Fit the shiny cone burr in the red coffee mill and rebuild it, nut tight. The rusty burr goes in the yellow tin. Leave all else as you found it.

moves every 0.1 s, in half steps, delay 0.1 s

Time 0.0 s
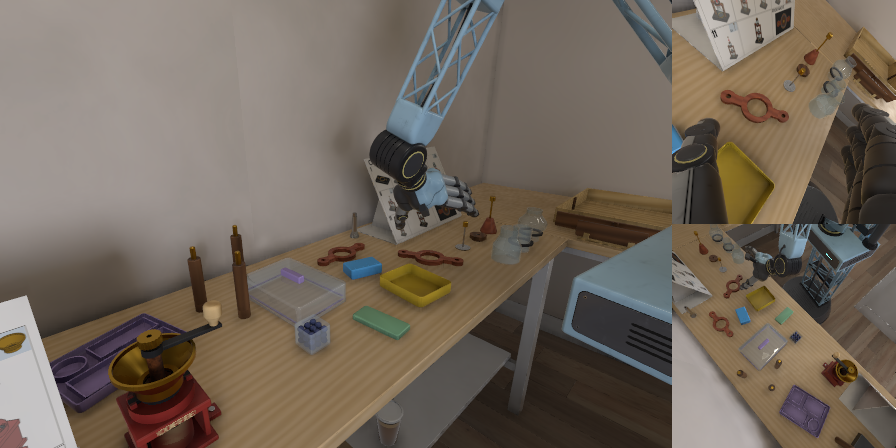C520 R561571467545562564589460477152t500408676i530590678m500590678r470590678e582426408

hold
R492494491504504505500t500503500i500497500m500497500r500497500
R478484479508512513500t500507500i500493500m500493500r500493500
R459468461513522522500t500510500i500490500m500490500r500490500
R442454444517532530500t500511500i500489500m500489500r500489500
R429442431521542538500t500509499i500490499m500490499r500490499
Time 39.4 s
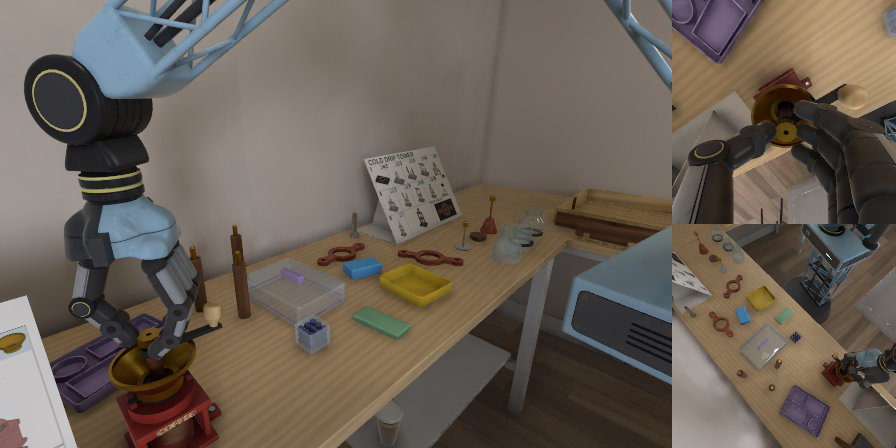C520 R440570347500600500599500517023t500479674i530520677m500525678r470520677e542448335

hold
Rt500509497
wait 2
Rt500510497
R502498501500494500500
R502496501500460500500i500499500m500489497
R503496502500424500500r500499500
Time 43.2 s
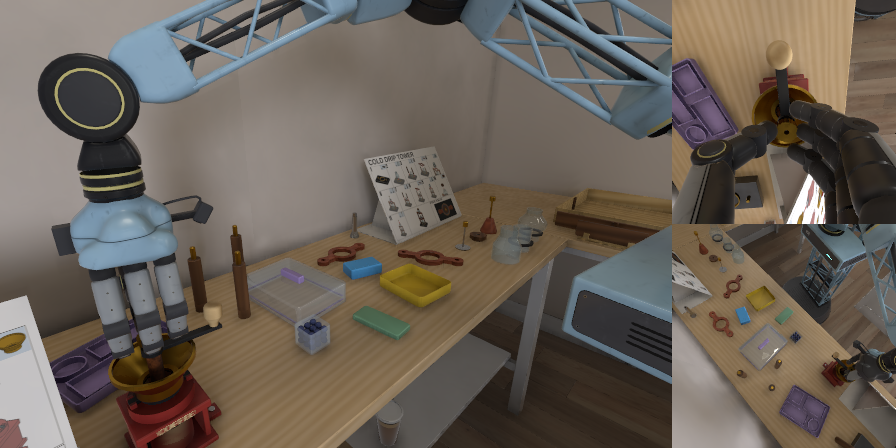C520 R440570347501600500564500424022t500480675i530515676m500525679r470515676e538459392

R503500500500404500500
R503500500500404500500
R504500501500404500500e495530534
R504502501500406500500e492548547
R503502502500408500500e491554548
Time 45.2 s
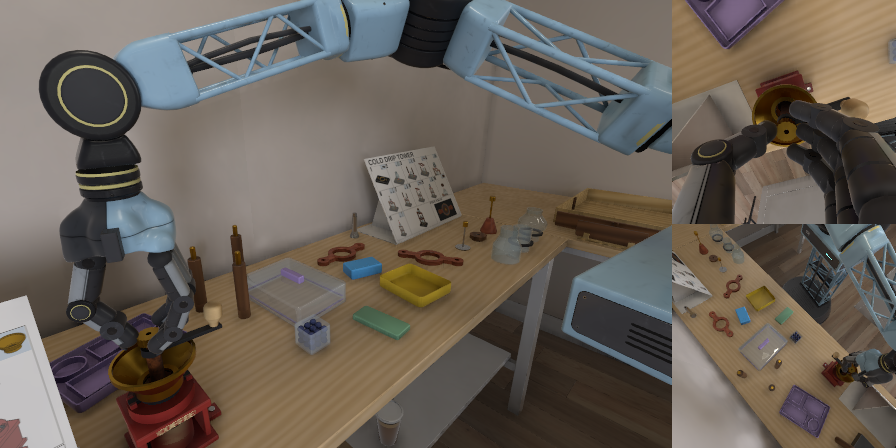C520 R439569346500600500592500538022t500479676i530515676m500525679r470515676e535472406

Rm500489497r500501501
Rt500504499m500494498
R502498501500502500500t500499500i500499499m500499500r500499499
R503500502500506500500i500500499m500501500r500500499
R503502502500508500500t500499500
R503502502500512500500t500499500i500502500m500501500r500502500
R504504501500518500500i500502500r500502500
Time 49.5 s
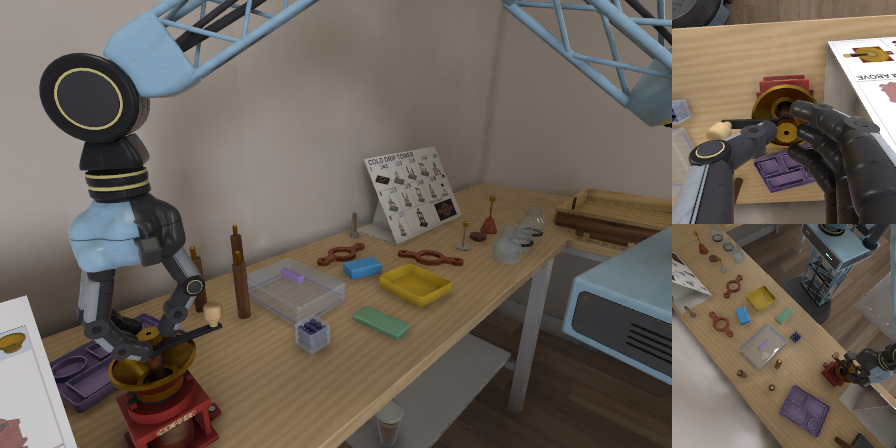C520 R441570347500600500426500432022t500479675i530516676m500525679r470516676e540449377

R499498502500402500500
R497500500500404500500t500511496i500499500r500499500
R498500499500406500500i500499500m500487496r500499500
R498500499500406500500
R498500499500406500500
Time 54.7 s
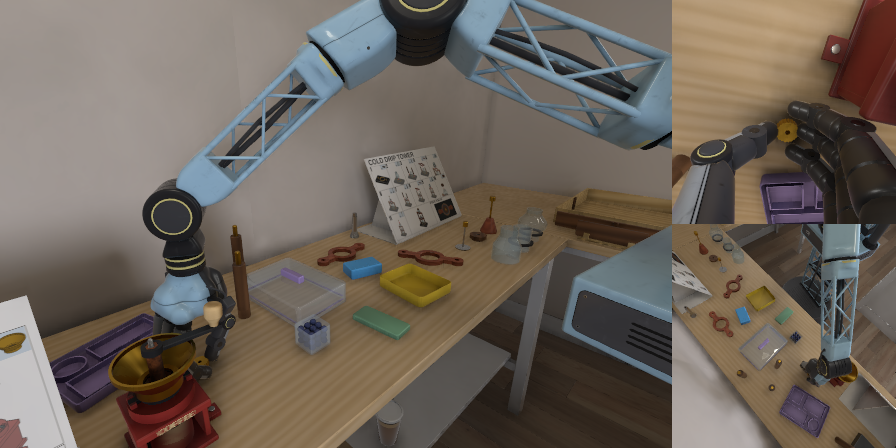C520 R440610381500600500441500419021t500481675i530513676m500526679r470513676e532472398

R500510500
R502498501
R502498501
hold
hold
hold
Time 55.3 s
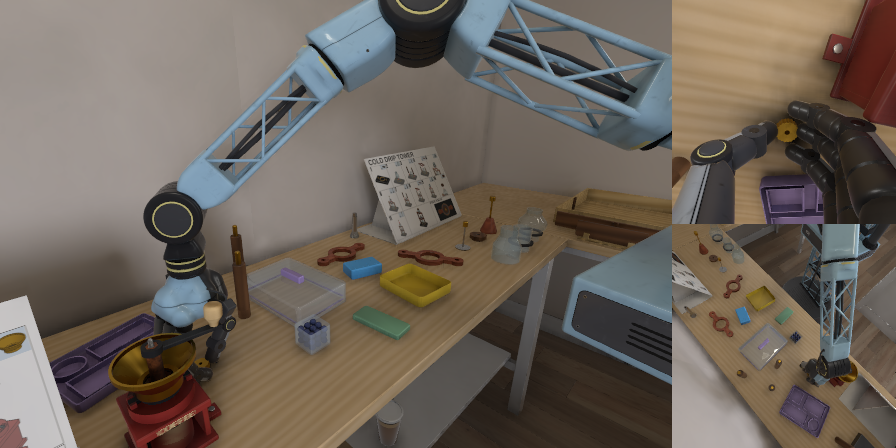C520 R440611381500600500441500419021t500480675i530513676m500525679r470513676e531473398

hold
R500498500497500498500t500507498m500487496
R500498500495500496500t500503499m500495499
R500500503494500495500t500499500m500501500
R500498503494500495500i500501500r500501500
R499496502494500495500t500499500i500502500r500502500
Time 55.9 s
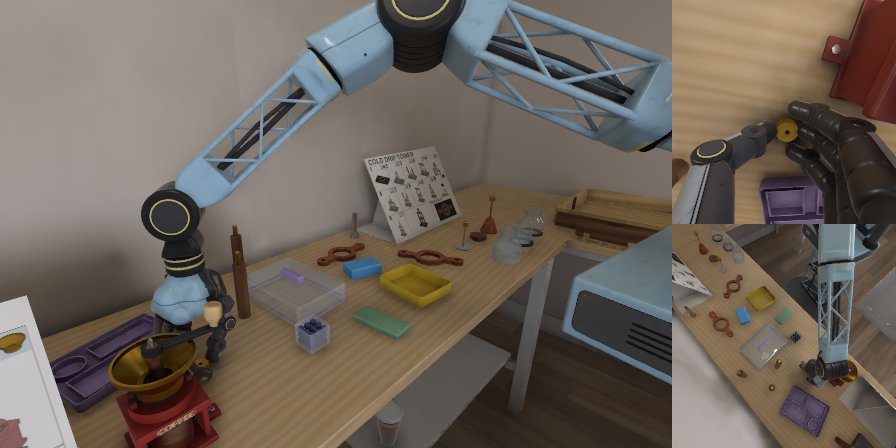C520 R440611381503600497441499419024t500479675i530513676m500527679r470513676e531474400

R497492500492500494500t500499500m500501500
R498484503492500497500t500497499i500504500m500502499r500504500
R496472509492500501500t500493500i500509501m500506499r500509501
R494452511491504506500t500489500i500514501m500507499r500514501
R496436512492510507500t500489501i500515502m500507500r500515502
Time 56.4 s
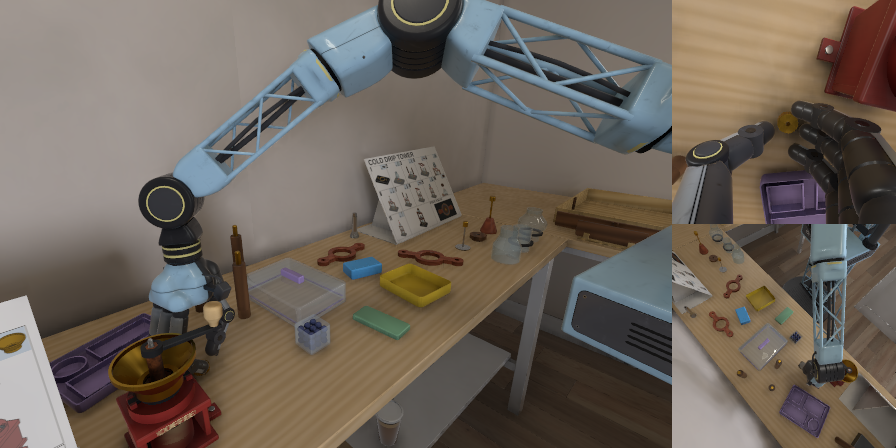C520 R439606382504599490441495420032t500475675i530519676m500530679r470519676e532476404

R501418516498526509500i500511501r500511501
R509404512504544508500i500507501m500501500
R516404505508564506500t500497500m500498499
R520418497510576503500
R516436492510572500500r500501500
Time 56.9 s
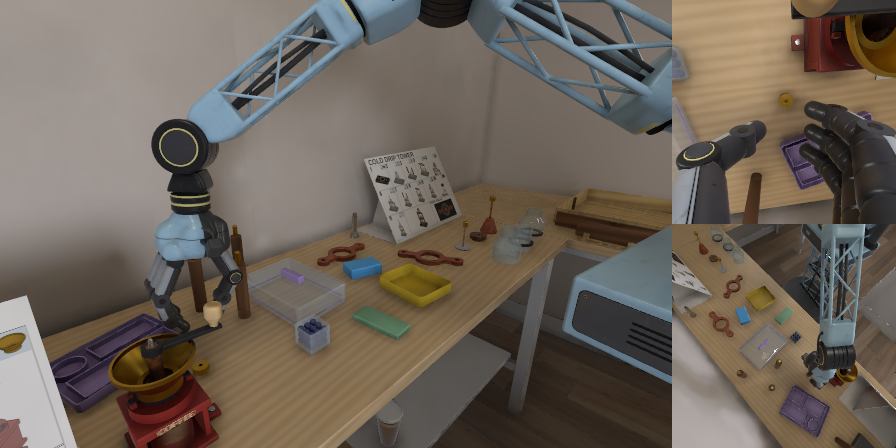C520 R440585385494600492416491446045t500466676i530532678m500534678r470532678e542459402

R513452492508558499500m500499500
R507474498504532498500
R503490500501512498500
hold
hold
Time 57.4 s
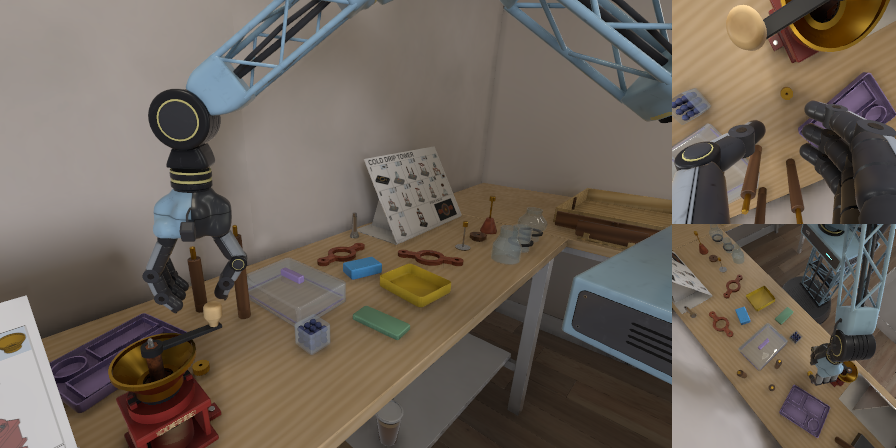C520 R442577384493600499403493478045t500465676i530533678m500533678r470533678e546447391

R501500498
hold
Rt500497501i500505501m500503501r500505502
Rt500483505i500521503m500517504r500523504
Rt500463506i500553501m500537505r500556499
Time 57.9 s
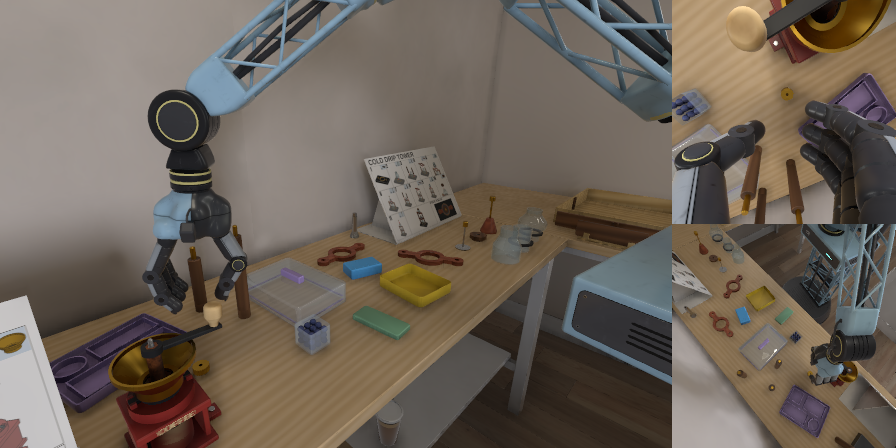C520 R443577384493600499403493477046t500464676i530533678m500533678r470533678e546448391

Rt500449500i500581482m500548500r500572487
Rt500460497i500569477m500542496r500563480
Rt500475495r500535484
Rt500486496i500517487r500521486
Ri500507494r500512491
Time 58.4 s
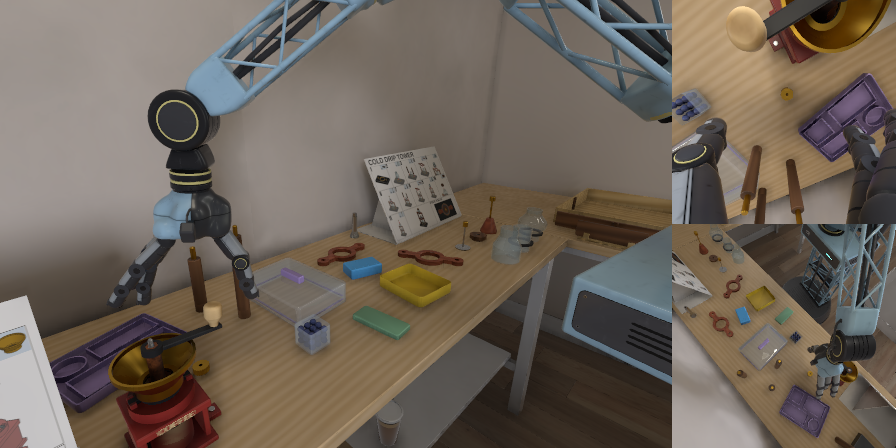C520 R443577384493600499403493477149t500415678i530618662m500587679r470613666e546448391

hold
R502490501500504500500t500501499m500497500
R503474500500512500500t500506500m500493500
R506458499499526502500t500510500m500490500
R513452500497542500500t500510499m500490499
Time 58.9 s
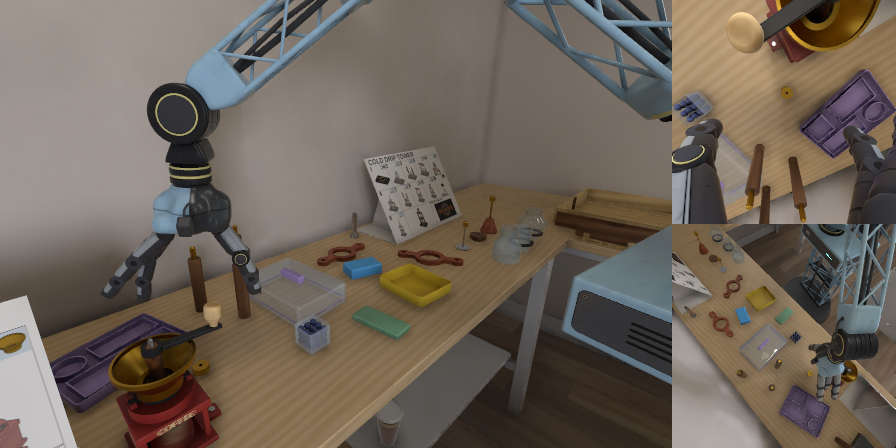C520 R443574384493600500402493483149t500412677i530624657m500585679r470624657e546446390

R517454500497552500500t500509499m500490499
R521460498497556500500t500508499m500490499
R522464494499556502500t500507500m500490500
R524468495499556502500t500507500m500489500
R524472495498556503500t500507500m500489501
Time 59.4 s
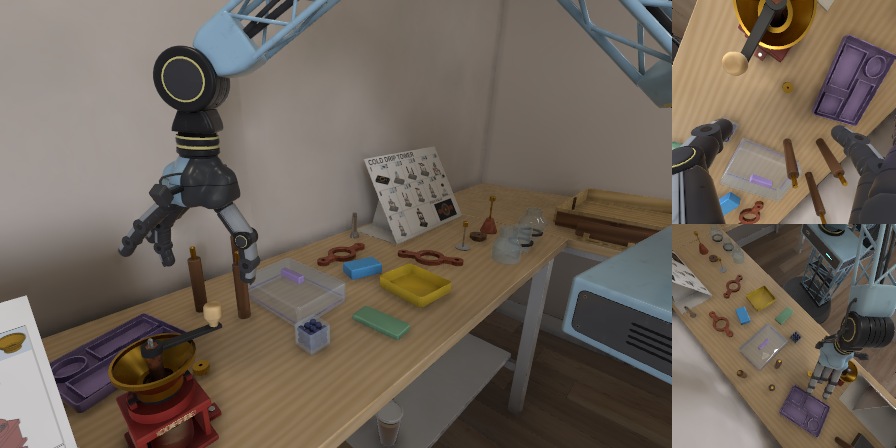C520 R447564383492600501403492525123t500424676i530624657m500570678r470624657e553437383

R522474494499556504500t500507499m500488500
R522476491499554504500t500508499m500488500
R521476488499554504500t500508500m500489500
R521478488500556507500t500508500m500489500
R521480486500556507500t500509500m500489500
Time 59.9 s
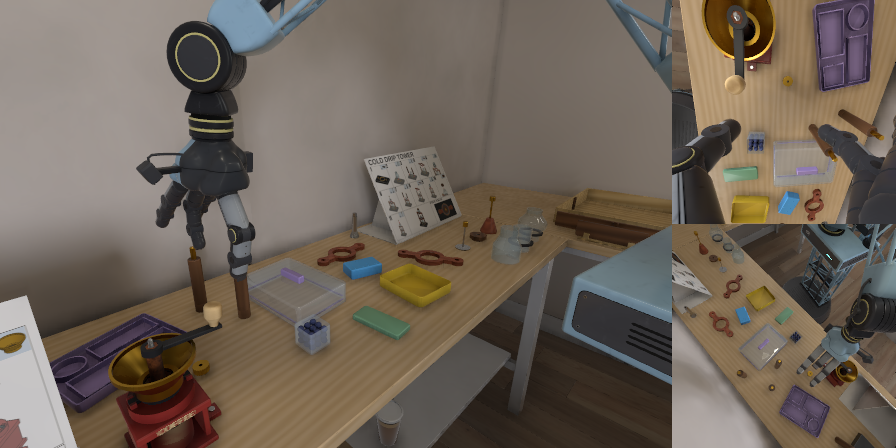C520 R453557381489599505431489572094t500435676i530624657m500552678r470624657e559430374

R520480483500554507500t500509500m500488500
R519482482500554507500t500510500m500495500
R517484478500554510500t500510500m500495500
R515486474500554510500t500509500m500496500
R510488470500554513500t500510500
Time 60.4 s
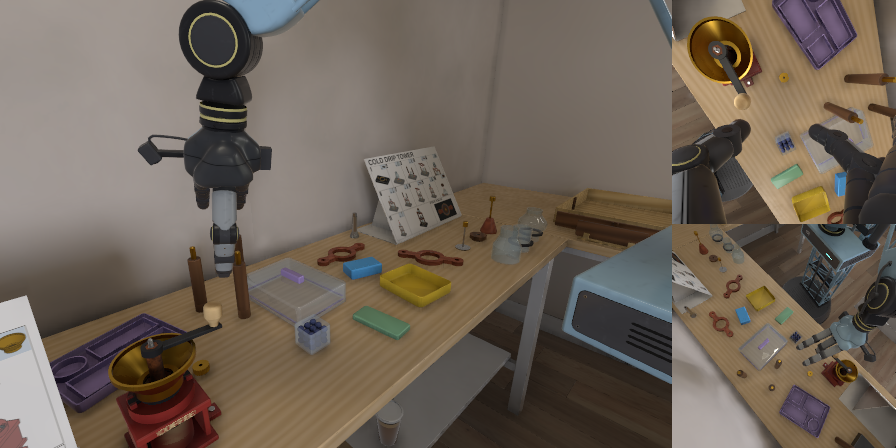C520 R458553377485598510475486596070t500448676i530624657m500541678r470624657e565424363

R509492469499556514500t500511500
R505496466499554514500t500502500i500499501m500495499r500499501
R501500466499554514500t500505499i500496503m500489498r500495504
R495506464500554517500t500502500i500501500m500501500r500500499
R494512465498554519500t500501500i500501499m500502501r500501499
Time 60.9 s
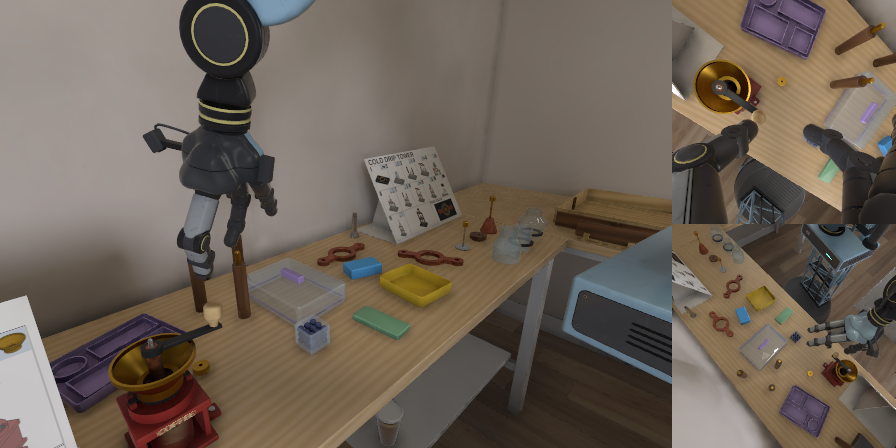C520 R459552369479596518525487596052t500456676i530623658m500532677r470622659e569421350

R493522467498552519500t500503500m500506501
R489530472500552520500
R491538476500546520500e487522438
R495542484498540519500
R499534494499528514500
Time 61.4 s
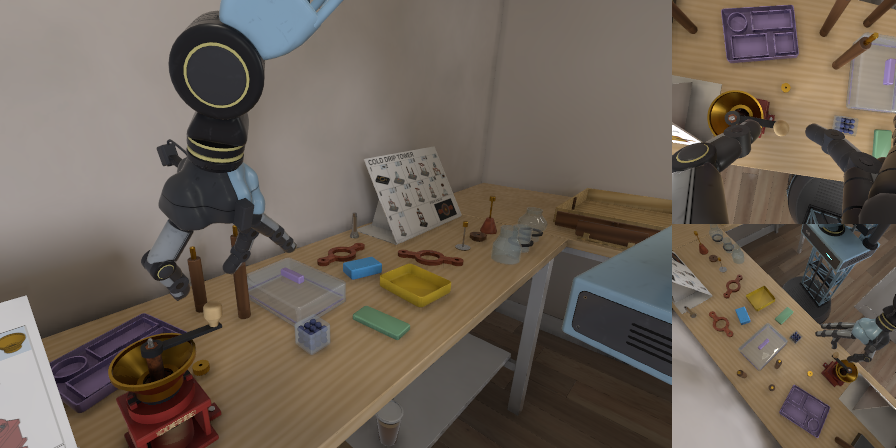C520 R456559361473592527565497576055t500459676i530624657m500537678r470625657e567425334

hold
hold
R500498503500500500500
hold
R503512500t500503500m500496500
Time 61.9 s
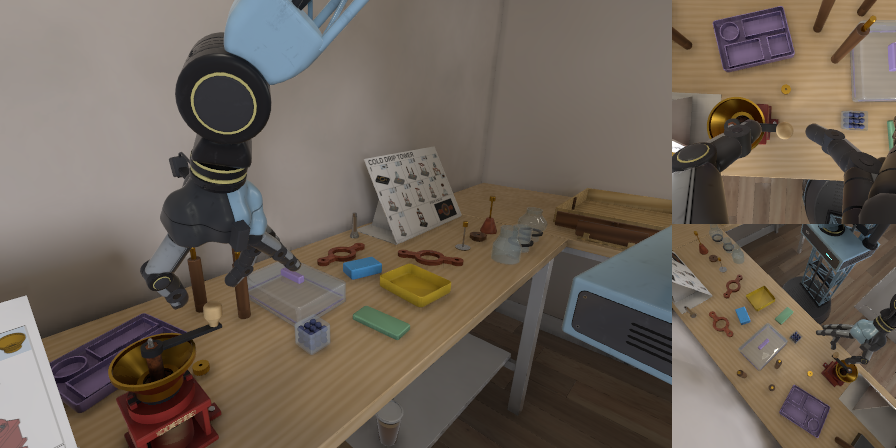C520 R456562361472591529572500569055t500459676i530624657m500538678r470625657e566427329

R506528502t500505500m500495500
R506542502m500495500
R503546500t500505500m500495500
R502534501t500505500m500495500
R502518501t500505500m500495500
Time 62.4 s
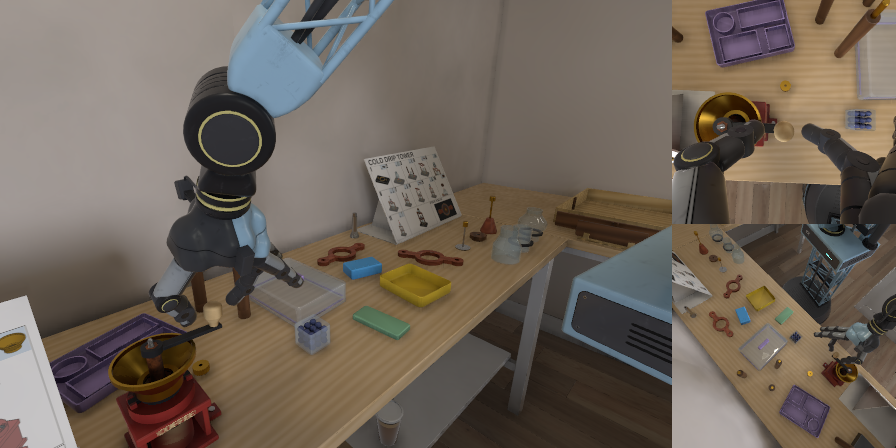C520 R457570361472591529572500569044t500464676i530624657m500532678r470625657e563430327

Rt500505500m500495500
Rt500505500m500495500
Rt500504500m500495500
Rt500504500m500495500
Rt500504500m500495500
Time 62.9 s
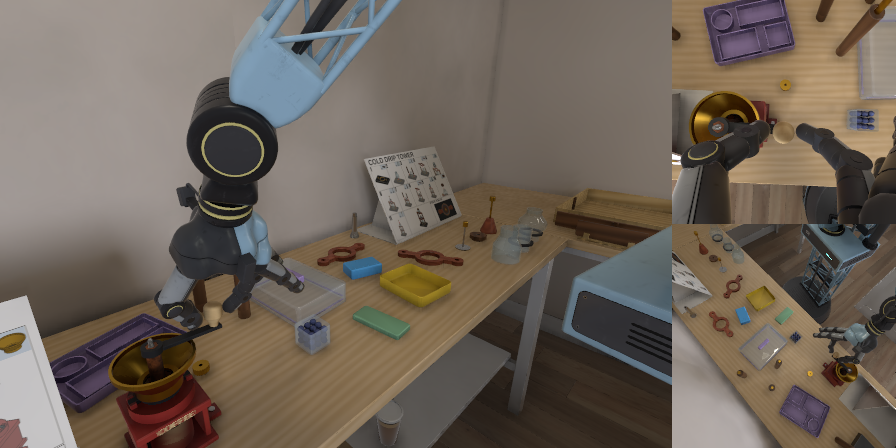C520 R457572361472591529572500569031t500471676i530624657m500525678r470625657e562431327

Rt500504500m500495500
Rt500504500m500495500
Rt500504500m500499500
Rt500501500i500500501m500497499
Rt500504499i500498503m500492497r500496503
Rt500507498i500493506m500486495r500493506
